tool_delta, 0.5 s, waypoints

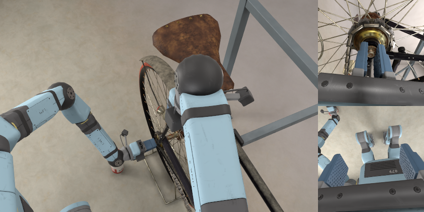R 74 605 347, 0 100 0, 42 0 -91, 94. L 7 1379 732, 91 0 42, 9 -98 -19, 15. Camera 1751, 2 83 56, 100 -3 0

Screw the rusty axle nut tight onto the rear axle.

R499501499500500500500 L500500499499500555485
